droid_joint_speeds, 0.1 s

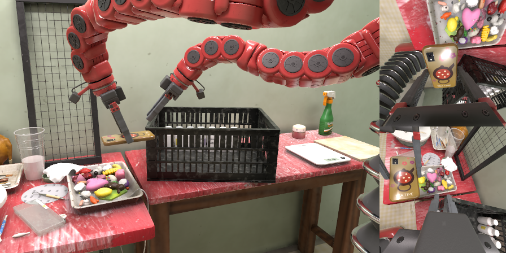R joints -16 17 -21 13 -13 -24 -36, 585 356 237, 31 56 -77, 95 -27 19, 18. L joints 92 33 -32 -4 25 -29 -121, 494 450 209, -2 -35 -94, 100 1 -3, 72. Torso joints 738. Camera -387 586 484, 90 -34 -27, -35 -94 1

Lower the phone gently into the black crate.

[0.14, 0.00, 0.03, 0.16, 0.05, -0.21, -0.49, 0.78, -0.39, 0.00, -0.01, 0.07, 0.06, -0.05, 0.44, 0.22, 0.000]
